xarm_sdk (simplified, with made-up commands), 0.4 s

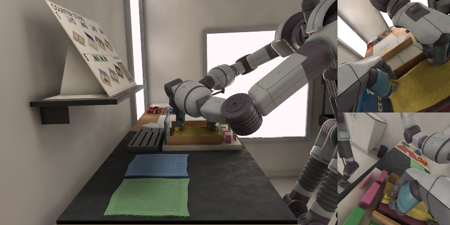R 474 -207 87, 0 1 -100, 0 100 1, 2, tips 22 40 152, 30 65 153, 6 60 154. L 639 -198 92, 1 0 -100, 0 100 0, 1, tips 23 -54 151, 30 -78 153, 5 -71 155. Base. Camera 597 1208 434, 7 -98 -18, -100 -7 -4
right.set_servo_cartesian([473.7, -207.0, 86.6, 179.3, 0.2, 179.9])
right.set_gripper_position(12)
right.move_thumb(21.5, 40.5, 152.1)
right.move_index(29.7, 64.9, 152.8)
right.move_middle(5.5, 60.3, 153.9)
left.set_servo_cartesian([638.9, -197.6, 91.6, -179.8, 0.7, 179.8])
left.set_gripper_position(4)
left.move_thumb(22.6, -53.6, 150.9)
left.move_index(29.7, -77.9, 153.1)
left.move_middle(5.1, -71.2, 154.5)
base.move(0.0, 0.0, 0.0)

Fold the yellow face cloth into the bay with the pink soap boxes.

right.set_servo_cartesian([473.5, -209.0, 84.6, 179.3, 0.1, 179.8])
right.set_gripper_position(0)
right.move_thumb(22.7, 53.1, 148.7)
right.move_index(29.3, 59.3, 150.6)
right.move_middle(6.1, 55.4, 151.1)
left.set_servo_cartesian([639.1, -199.1, 89.9, -179.8, 0.8, 179.9])
left.set_gripper_position(0)
left.move_thumb(23.5, -63.9, 146.9)
left.move_index(29.9, -73.8, 152.1)
left.move_middle(5.8, -64.4, 151.5)
